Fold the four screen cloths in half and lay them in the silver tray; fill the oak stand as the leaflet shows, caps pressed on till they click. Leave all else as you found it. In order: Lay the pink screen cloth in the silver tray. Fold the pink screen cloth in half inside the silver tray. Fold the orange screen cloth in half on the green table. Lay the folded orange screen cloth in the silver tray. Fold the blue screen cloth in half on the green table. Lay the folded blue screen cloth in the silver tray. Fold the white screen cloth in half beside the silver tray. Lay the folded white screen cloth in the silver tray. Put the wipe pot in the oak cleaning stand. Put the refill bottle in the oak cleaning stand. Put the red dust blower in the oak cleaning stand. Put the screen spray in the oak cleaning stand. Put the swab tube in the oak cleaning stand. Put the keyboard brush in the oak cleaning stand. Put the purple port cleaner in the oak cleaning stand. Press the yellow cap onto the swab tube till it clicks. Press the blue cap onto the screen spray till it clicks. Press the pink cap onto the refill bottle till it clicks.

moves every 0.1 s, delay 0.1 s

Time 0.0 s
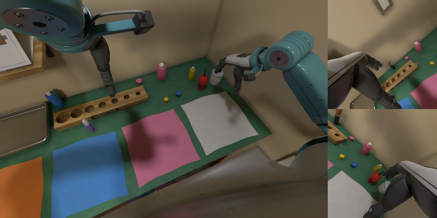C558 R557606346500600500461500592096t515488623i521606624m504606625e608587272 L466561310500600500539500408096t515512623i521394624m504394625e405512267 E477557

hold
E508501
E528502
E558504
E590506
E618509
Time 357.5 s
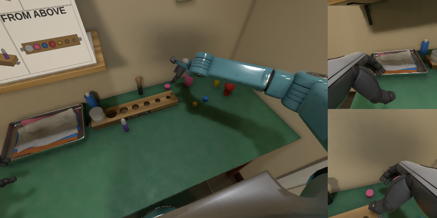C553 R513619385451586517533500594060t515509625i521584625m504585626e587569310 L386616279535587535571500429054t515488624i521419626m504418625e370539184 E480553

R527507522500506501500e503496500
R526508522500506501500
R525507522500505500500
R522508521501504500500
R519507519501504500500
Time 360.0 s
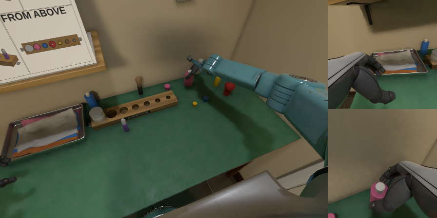C553 R534634407453585525547500588058t515510625i521583625m504583625e579572312 L386616279535587535571500429054t515488624i521419626m504418625e370539184 E480553

R499503501
hold
hold
Rt500502500i500497500m500498501
Rt500505500i500495500m500496501
Ri500495500m500495500
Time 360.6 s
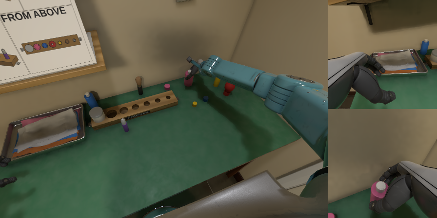C553 R533635407453585525547500588056t515511625i521582625m504582625e578573312 L386616279535587535571500429054t515488624i521419626m504418625e370539184 E480553

Rt500504500i500495500m500495500
Rt500504500i500495500m500495500
Rt500504500i500495500m500495500
Rt500504500i500495500m500495500
Rt500500499i500499500m500499500
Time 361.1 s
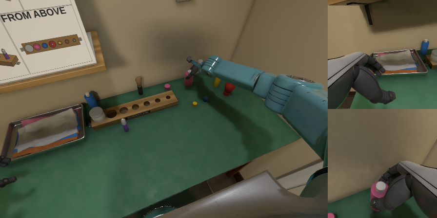C553 R533635407453585525547500588043t515517625i521574626m504575626e578573312 L386616279535587535571500429054t515488624i521419626m504418625e370539184 E480553

Rt501507499i500496499m500498499
Rt501515497i499492498m500496498
Rt501519496i499489497m500494498
hold
Rt501518497i500488498m501493499
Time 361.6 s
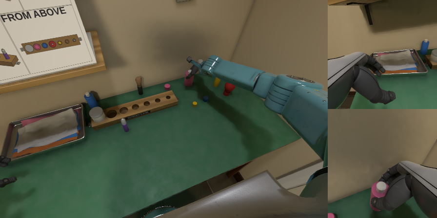C553 R533635407453585525547500588039t515519624i521573625m504574625e578573312 L386616279535587535571500429054t515488624i521419626m504418625e370539184 E480553

hold
hold
hold
hold
R500497500
R500494499499500500500
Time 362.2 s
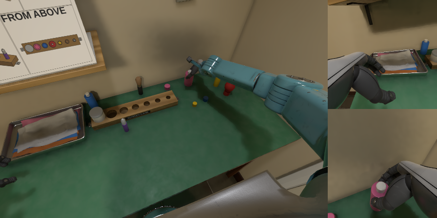C553 R533635407453585525547500588039t515519624i522573625m504574625e578573312 L386616279535587535571500429054t515488624i521419626m504418625e370539184 E480553

R500491499
R500490499499500500500
R500489499e505491502
R500488499499500500500e505491503
R500489499
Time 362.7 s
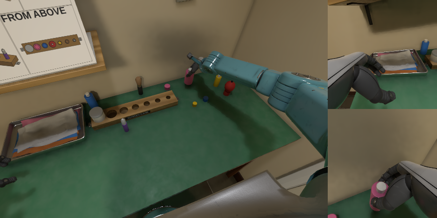C553 R533631407453585524547501588039t515519624i522572625m504574625e580571313 L386616279535587535571500429054t515488624i521419626m504418625e370539184 E480553

R500491498499500500500
R497491496499499500500
R494491491500497500500
R489492485500495500500t503518496m500493498
R485493480500494500500
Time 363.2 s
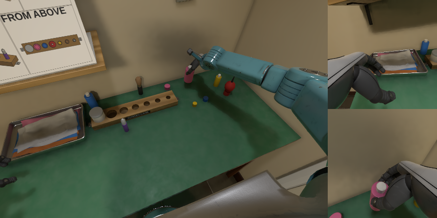C553 R532625404453586522546502589039t515519624i522572625m504574626e584568313 L386616279535587535571500429054t515488624i521419626m504418625e370539183 E480553

R480493476500492500500
R477494473500491500500
R475495472500490500500
R473495473499490500500e504498499
R471496475499490500500e500498501
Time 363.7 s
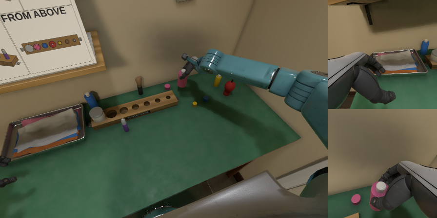C553 R521622391450586515532502595039t516519624i522573625m504574625e589568310 L386616279535587535571500429054t515488624i521419626m504418625e370539184 E480553

R470497477500491500500e496501502
R469499479500491500500e492503502
R467500481500492501500e489504504
R465500482499492501500
R462500481499491500500
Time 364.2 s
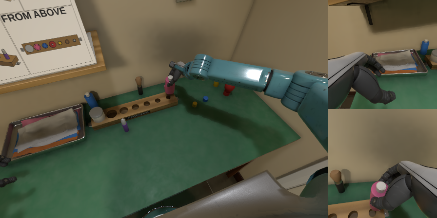C553 R505621379449586507516502599039t516519624i522573625m504574625e586569311 L386616279535587535571500429054t515488624i521419626m504418625e370539184 E480553

R460500480500491500500
R459501480500491500500
R459502480500491500500e475504505
R458501481500492500500e473503505
R458501482500492500500e472504505
